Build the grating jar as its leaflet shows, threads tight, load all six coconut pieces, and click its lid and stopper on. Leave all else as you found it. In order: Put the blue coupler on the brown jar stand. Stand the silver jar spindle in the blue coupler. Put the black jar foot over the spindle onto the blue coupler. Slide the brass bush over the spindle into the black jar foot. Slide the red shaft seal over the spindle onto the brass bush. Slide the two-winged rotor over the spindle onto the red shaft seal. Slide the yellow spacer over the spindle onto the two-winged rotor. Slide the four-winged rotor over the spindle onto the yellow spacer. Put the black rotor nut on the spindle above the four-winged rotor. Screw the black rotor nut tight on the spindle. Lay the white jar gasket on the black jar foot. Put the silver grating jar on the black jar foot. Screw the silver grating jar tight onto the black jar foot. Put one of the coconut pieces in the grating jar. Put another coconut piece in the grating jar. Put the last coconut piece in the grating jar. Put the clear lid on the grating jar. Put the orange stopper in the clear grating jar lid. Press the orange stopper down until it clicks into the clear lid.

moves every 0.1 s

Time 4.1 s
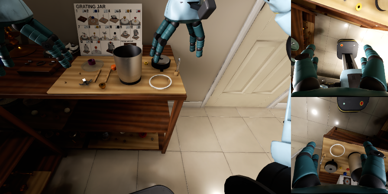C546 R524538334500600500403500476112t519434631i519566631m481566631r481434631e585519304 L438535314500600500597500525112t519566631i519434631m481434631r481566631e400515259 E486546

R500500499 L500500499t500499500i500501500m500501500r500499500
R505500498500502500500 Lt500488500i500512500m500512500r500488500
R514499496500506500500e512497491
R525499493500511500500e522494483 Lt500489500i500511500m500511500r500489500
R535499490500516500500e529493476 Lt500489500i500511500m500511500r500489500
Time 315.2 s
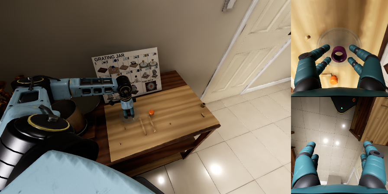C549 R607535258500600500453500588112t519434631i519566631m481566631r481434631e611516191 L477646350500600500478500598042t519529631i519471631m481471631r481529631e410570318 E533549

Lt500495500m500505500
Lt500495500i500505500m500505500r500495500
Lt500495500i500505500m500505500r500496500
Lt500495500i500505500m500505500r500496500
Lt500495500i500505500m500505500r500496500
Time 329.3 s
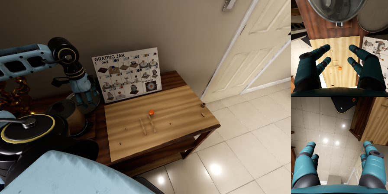C549 R607535258500600500452500588112t519434631i519566631m481566631r481434631e611516191 L445600335501600500478500597044t519530631i519470631m481470631r481530631e389538279 E533549

L574536517500500499500
L574536517
L575536516
L575536516
L575536516501500499500
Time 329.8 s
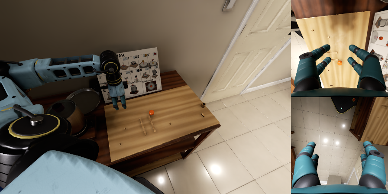C549 R607535258500600500453500588112t519434631i519566631m481566631r481434631e611516191 L474614343500600499478501597044t519530631i519470631m481470631r481530631e401553311 E533549

L574536516
L574535517e566542544
L574536517501500500500e569538536
L573536517
L569537515502500500500
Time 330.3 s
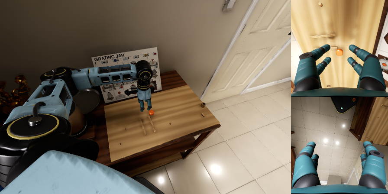C549 R607535258500600500453500588112t519434631i519566631m481566631r481434631e610516191 L500627350500600498478502597044t519530631i519470631m481470631r481530631e427570329 E533549

L555537511
L537535507
L520526503
L509516501
hold
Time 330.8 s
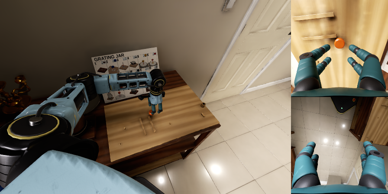C549 R607535258500600500453500588112t519434631i519566631m481566631r481434631e610516191 L515640353500600499478501597044t519530631i519470631m481470631r481530631e442578332 E533549

L500503500
hold
hold
hold
L501508500
L502516500
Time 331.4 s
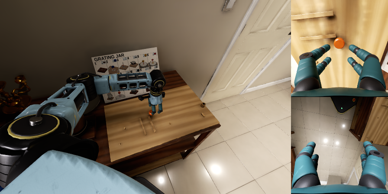C549 R607535258500600500452500588112t519434631i519566631m481566631r481434631e610516191 L515641353500600500478500597044t519530631i519470631m481470631r481530631e442578331 E533549

L502521499
L501520499
L500514499
hold
hold
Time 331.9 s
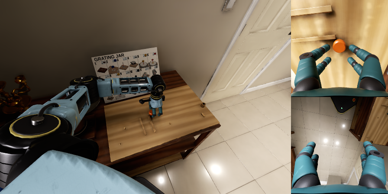C549 R607535258500600500452500588112t519434631i519566631m481566631r481434631e610516191 L516648353500600500478500597044t519530631i519470631m481470631r481530631e444581331 E533549

hold
hold
Lt500494500i500506500m500506500r500494500
Lt500489500m500511500r500490500
Lt500495500m500507500r500495500
Lt500495500i500506500m500505500r500495500
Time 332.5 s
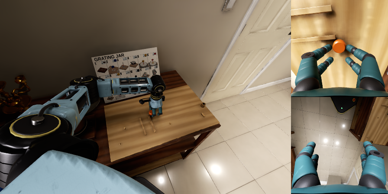C549 R607535258500600500453500588112t519434631i519566631m481566631r481434631e610516191 L516648353500600500478500597031t519522631i519475631m481477631r481523631e444581331 E533549

Lt500498499i500504499m500502499
Lt500491497i500513496m500512496r500488496
Lt500485495i500521492m500520493r500480493
Lt500484494i500524490m500521491r500479491
Lt500485495i500523491m500514494r500487494
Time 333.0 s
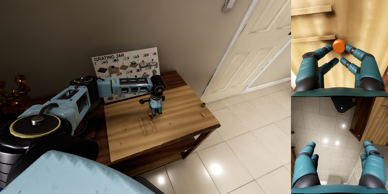C549 R607535258500600500452500588112t519434631i519566631m481566631r481434631e610516191 L516648353500600500478500597026t519520630i519478631m481491627r481510627e444581331 E533549

Lt500488496i500519493m500503499r500497499
Lt500490497i500516495m500499501r500501501
Lt500492498i500513496m500497502r500503502
Lt500493499i500511497m500496502r500504502
Lt500494499i500510497m500495502r500505502
Lt500495499i500508498m500495502r500505502
L497492499t500496499i500506499m500494502r500506502
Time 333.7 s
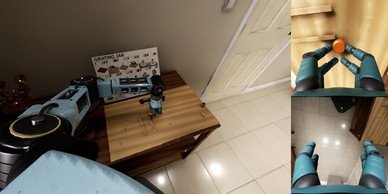C549 R607535258500600500453500588112t519434631i519566631m481566631r481434631e610516191 L516648353500600500478500597027t519520631i519478631m481490628r481511628e444581331 E533549

L493479498i500505499m500495502r500506502
L479466494t500497499m500496501
L460457489
L442454485t500496499i500507498m500499500r500500499
L431454482t500495499i500509498m500502499r500498499
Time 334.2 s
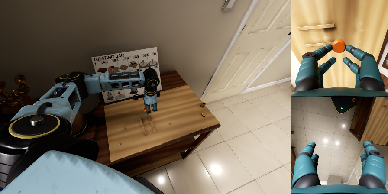C549 R607535258500600500452500588112t519434631i519566631m481566631r481434631e610516191 L506635351501600501478499597028t519521631i519477631m481484630r481517630e431575330 E533549

L427455480t500494498i500510497m500504498r500496498
L426455480t500493498i500511497m500505498r500495499
L426455479
L426455479m500502500r500498500
L426455479i500510497
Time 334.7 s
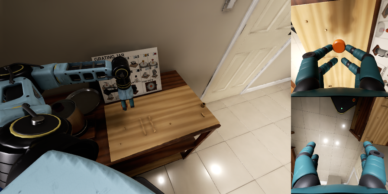C549 R607535258500600500452500588112t519434631i519566631m481566631r481434631e611516191 L477617343501600501478499597027t519520631i519477631m481488628r481512628e405557315 E533549

L426454479t500495499i500509498m500499501r500502501
L426454479i500508498m500498501r500503501e464455424
L426454479t500496499i500507498m500497501r500503501e472465419
L426455479i500506498m500496501r500503501
L426455479t500497499r500503501
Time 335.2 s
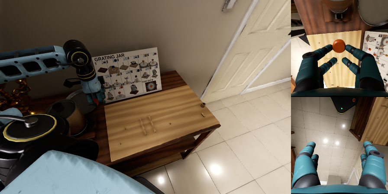C549 R607535258500600500452500588112t519434631i519566631m481566631r481434631e611516191 L447599336501600501478499597027t519520631i519477631m481486629r481515630e390539285 E533549

L426458479i500506499
L424463479t500496499r500501500
L431477480t500494499i500509498m500502500r500498499e504501443
L444495483i500510497m500503499r500497498
L462508488r500497499
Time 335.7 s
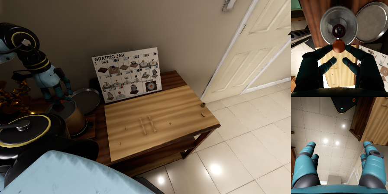C549 R607535258500600500453500588112t519434631i519566631m481566631r481434631e611516192 L421587329501600501478500597027t519520631i519477631m481485630r481516630e389537258 E533549

L479511493i500509498m500501500r500499500
L490507497t500496499i500507499m500499501r500502501
Li500505499m500497501r500503501
L499501499t500497499i500505499m500496501r500504501
Lt500498499i500504499r500504501
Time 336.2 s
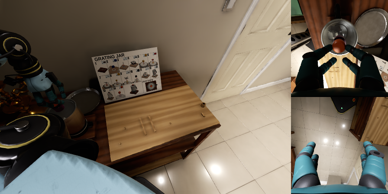C549 R607534258500600500452500588112t519434631i519566631m481566631r481434631e611516191 L414589327500600500478500597028t519520631i519477632m481485630r481516630e390537254 E533549

Lm500497501
Lt500497499m500499500r500501500
Lt500494499i500510498m500504499r500496499
L500502500t500493498i500511497m500506498r500494498
L500504500i500512496m500506498r500494498
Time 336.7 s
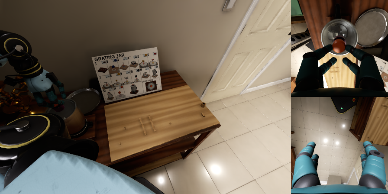C549 R607534258500600500452500588112t519434631i519566631m481566631r481434631e611516191 L414590327500600500478500597027t519520631i519477632m481486629r481515629e390537254 E533549

L500506500t500494498i500510497m500502499r500497499
L500506500t500496499i500508498m500499501r500501501
L500507500i500506498m500497501r500503501
L500507499t500497499m500496501r500504501
L500505499i500505499
